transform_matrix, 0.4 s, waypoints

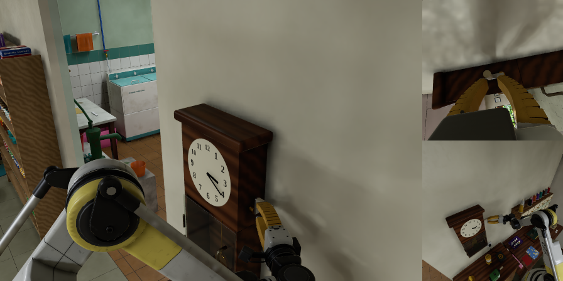R 651 -236 1546, 82 58 0, 0 0 -100, 23. Camera -104 -501 2102, 80 44 -41, 47 -88 -1
matrix: 0.577 -0.002 0.817 0.651 -0.817 -0.002 0.577 -0.236 0.001 -1.000 -0.003 1.546; gripper: 0.023

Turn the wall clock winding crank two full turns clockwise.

matrix: 0.576 -0.003 0.817 0.681 -0.817 -0.003 0.576 -0.237 0.001 -1.000 -0.004 1.537; gripper: 0.020
